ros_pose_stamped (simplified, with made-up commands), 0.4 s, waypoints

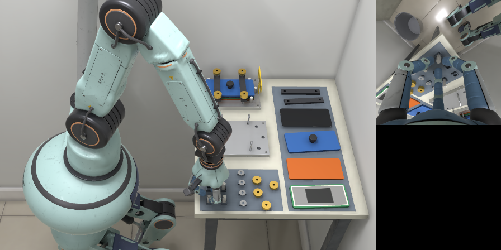R 256 -111 47, 0 0 -100, -34 94 0, 20, tips 0 -18 147, 15 9 146, -15 9 147. Base. Camera 194 -843 1209, 0 64 -77, 100 -1 -1
pose: {position: {x: 0.2556, y: -0.1109, z: 0.0465}, orientation: {x: -0.173, y: 0.985, z: 0.000, w: 0.001}}
gripper: {position: 0.0196}
thumb: {thumb_x: 0.0000, thumb_y: -0.0182, thumb_z: 0.1469}
index: {index_x: 0.0148, index_y: 0.0087, index_z: 0.1462}
middle: {middle_x: -0.0155, middle_y: 0.0091, middle_z: 0.1468}
base: {forward: 0.0000, left: 0.0000, turn_left: 0.000}

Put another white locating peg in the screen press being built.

pose: {position: {x: 0.2548, y: -0.1120, z: 0.0333}, orientation: {x: -0.173, y: 0.985, z: -0.003, w: 0.001}}
gripper: {position: 0.0186}
thumb: {thumb_x: 0.0000, thumb_y: -0.0177, thumb_z: 0.1460}
index: {index_x: 0.0145, index_y: 0.0089, index_z: 0.1458}
middle: {middle_x: -0.0151, middle_y: 0.0087, middle_z: 0.1459}
base: {forward: -0.0005, left: -0.0001, turn_left: 0.000}
